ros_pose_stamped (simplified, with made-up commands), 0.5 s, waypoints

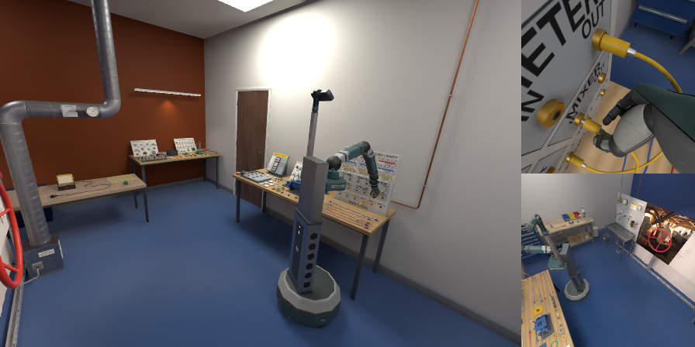R 667 197 965, 11 65 -75, 42 -72 -56, 10, tips 15 29 124, 15 65 125, 7 43 66. Base. Camera -884 -1441 1711, 24 93 -28, 97 -23 5
pose: {position: {x: 0.6665, y: 0.1966, z: 0.9650}, orientation: {x: -0.918, y: -0.182, z: -0.124, w: 0.330}}
gripper: {position: 0.0098}
thumb: {thumb_x: 0.0148, thumb_y: 0.0293, thumb_z: 0.1238}
index: {index_x: 0.0151, index_y: 0.0651, index_z: 0.1255}
middle: {middle_x: 0.0068, middle_y: 0.0431, middle_z: 0.0662}
base: {forward: 0.0000, left: 0.0000, turn_left: 0.000}

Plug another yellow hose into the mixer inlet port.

pose: {position: {x: 0.6620, y: 0.1951, z: 0.9639}, orientation: {x: -0.918, y: -0.174, z: -0.127, w: 0.333}}
gripper: {position: 0.0093}
thumb: {thumb_x: 0.0150, thumb_y: 0.0287, thumb_z: 0.1238}
index: {index_x: 0.0150, index_y: 0.0641, index_z: 0.1255}
middle: {middle_x: 0.0058, middle_y: 0.0431, middle_z: 0.0732}
